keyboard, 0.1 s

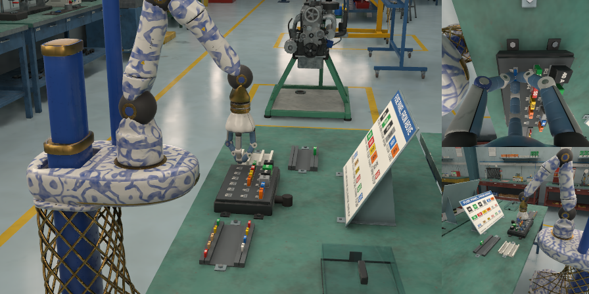R 55 633 1780, 1 100 0, 77 0 -64, 2, tips 0 -9 146, 8 5 146, -8 4 145. Base. Camera 705, 0 32 95, 100 1 0

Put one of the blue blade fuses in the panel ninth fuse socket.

> x2
